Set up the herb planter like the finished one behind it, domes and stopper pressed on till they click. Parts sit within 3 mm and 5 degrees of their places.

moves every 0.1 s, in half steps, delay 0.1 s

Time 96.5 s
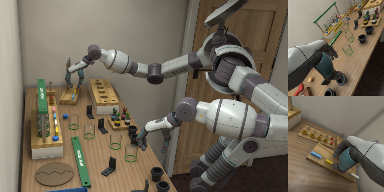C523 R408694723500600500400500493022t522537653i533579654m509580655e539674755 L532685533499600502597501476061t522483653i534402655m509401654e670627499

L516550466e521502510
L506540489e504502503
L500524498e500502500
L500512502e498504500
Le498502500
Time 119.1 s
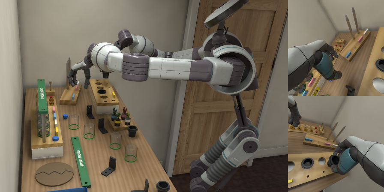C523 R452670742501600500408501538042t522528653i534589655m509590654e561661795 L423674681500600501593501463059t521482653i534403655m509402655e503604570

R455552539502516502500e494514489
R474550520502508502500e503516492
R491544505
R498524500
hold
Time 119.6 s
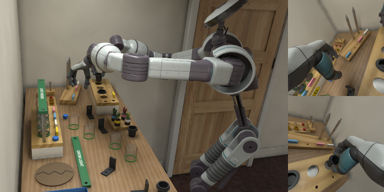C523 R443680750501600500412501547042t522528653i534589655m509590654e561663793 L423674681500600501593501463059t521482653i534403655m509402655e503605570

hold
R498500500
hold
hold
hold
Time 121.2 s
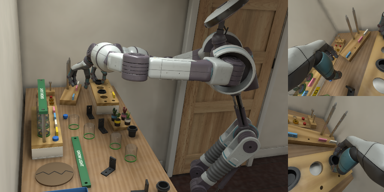C523 R444693749500600503412498548042t522528653i534589655m509590654e564669791 L423674681500600501593501463059t521482653i534403655m509402655e503605570

hold
R500502500
Rt500510499i499494499
Rt500508499i499495499m500496499 Lt500497500i500502500m500502500
R500500500t500503500i500498500m500499500 L498502498500494500500t500494500i500506500m500506500
R500498500t500500499i500501500m500501500 L495502493500486500500
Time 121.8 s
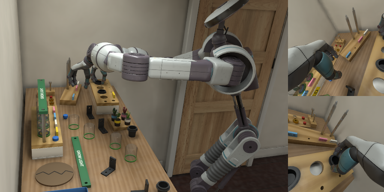C523 R444694749500600503412499548042t521527653i534590655m509590655e564669791 L423674680500600501594501465054t521479653i534405655m509405655e503605570

Rt500499500 L494506487500476500500t500496500i500505500m500505500
Ri500501500m500501500 L493506483500468500500t500496500i500505500m500505500
Rt500499500i500501500m500501500 L493508481500464500500t500496500
Rt500497500i500503500m500503500 L491506482498464500500t500496500e495492517
Rt500495500i500505500m500504500e499494504 L491508482498464502500i499502499m500502499e495492519
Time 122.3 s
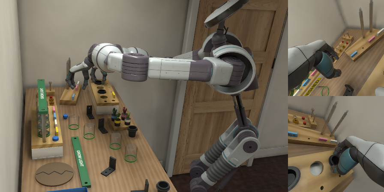C523 R444694749500600503412498548047t521525653i534592655m509592655e564669791 L421676676500600501600500492040t521473653i534412655m509412655e502605572

R500498500t500499500i500501500m500501500 L491508482498462502500t500499500i500501500m500501500e494498521
R500484502t500497500i500502500m500503500 L493508481500462500500e495500519
R498472500500498500500t500503500i499498500m500498500 L493510481500464500500
R485460504502494502500t500506500i499494500m500494500 L491508480498464500500
R470462509501486504500t500510500i500491500m500490500 L491508480498462500500
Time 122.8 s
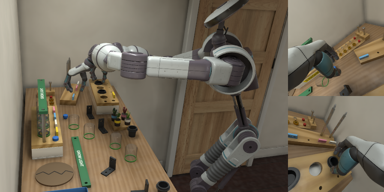C523 R442688749499600504411497546047t521525653i533592655m509592655e562667792 L419678671499600502597500526038t522472653i534413655m509413655e501605577

R451482516501478508500t500511500i500490500m500489500 L491508480498462500500
R437504522502472511500t500509500i500494500m500494500 L491508482498464500500e493504529
R429514524502468513500t500503500i500494500m500494500 L491508482498464500500e495500528
R427512524502466514500t500499500i500499500m500499500 L491508482500464500500e496500526
R429506524500466514500t500503499i500497499m500496499 L493508483500464500500
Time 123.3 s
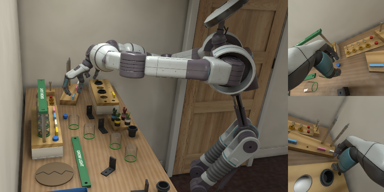C523 R428687754491600504404490525026t521535653i534581655m509581655e561664792 L417680666500600501584500554038t522472653i534413655m509413655e500606582

R431506523500468514500t500501500i500498500m500498500 L491508480498464500500
R429500524500468514500t500501500m500499500 L491508480498464500500
R433506523498470514500t500505499i500497499m500498499 L491510480498464500500
R450518518498478510500t500501500i500499500m500499500 L491510480498462500500
R470532511499486506500m500501500e493500493 L491508482498462500500
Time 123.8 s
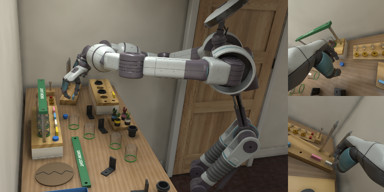C523 R410689759481598499402480497019t522538653i534578654m509578654e555661789 L415682661499600501561499579038t522472653i534413655m509413655e499609589

R487530506 L493508483500464500500e497508530
R497520504499498504500m500501500 L493508481500464500500e497508530
R502510498 L493506481498464500500e499510530
R502506500 L491508480498464500500e498516534
L491508482498464500500e498516534
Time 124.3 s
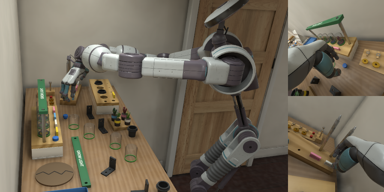C523 R407695760478598498403478493021t521537653i534579655m509580654e555662788 L412685655500600501528499596038t522472653i534413655m509413655e498613598

L491514482500464500500e498518534
L493542483500466500500e500532536
L493558485500470500500e499540538
L496566489498480500500e503542531
L499560496498490500500e503536521
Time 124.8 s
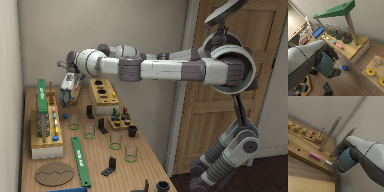C523 R407695760478598498403478493021t521537653i534579655m509580654e555663788 L411696651500600501500499600038t522472653i534413655m509413655e498622607

L498538500e504520511
L500524500
L500510498
hold
hold
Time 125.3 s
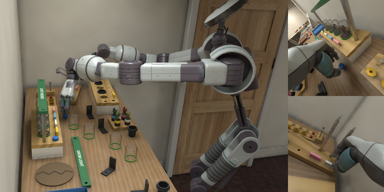C523 R407694760478598498403478493021t521537653i534579655m509580654e555662788 L410702651500600501499499600038t522472653i534413655m509413655e498625609

hold
hold
hold
Re497510491
Re496528477
Re496542465
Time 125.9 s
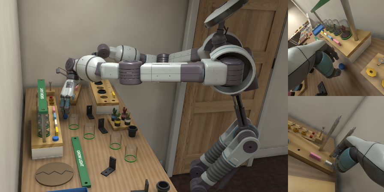C523 R407694760478598498403478493021t521537653i534579655m509580654e555665786 L410702651500600501499499600038t522472653i534413655m509413655e498625609

R499502496e495546459
Re493546456
Re492544454
R500502500e490542450
R500500500e489538447
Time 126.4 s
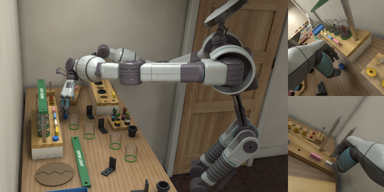C523 R407694760478597498403478493021t521537653i534579655m509580654e553677774 L410702651500600501499499600038t522472653i534413655m509413655e498625609

Re489536445
Re489526456
hold
R500500500
hold
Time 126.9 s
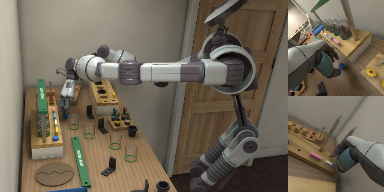C523 R407694760478597498403478493021t521537653i534579655m509580654e552682766 L410702651500600501499499600038t522472653i534413655m509413655e498625609

hold
hold
R501516494 L494514501
R502530490502498498500 L489526502
R502540490 L491534503
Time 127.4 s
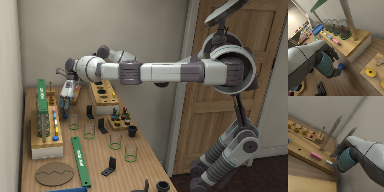C523 R407696759478598498403478493021t521537653i534579655m509580654e552682766 L410703651500600501499499600038t522472653i534413655m509413655e498625610

R499534496t500501500i500498500m500499500 L493530503t500498500i500502500m500502500
R500528498t500505500i500494500m500495500 L498524502t500495500i500506500m500505500
R500520500 L500518500t500491500i500509500m500508500
R502510500t500504500i500494500m500495500 L500508500t500490500i500506500m500510500
Rt500504500i500494500m500495500 L500504500t500496500i500506500m500505500
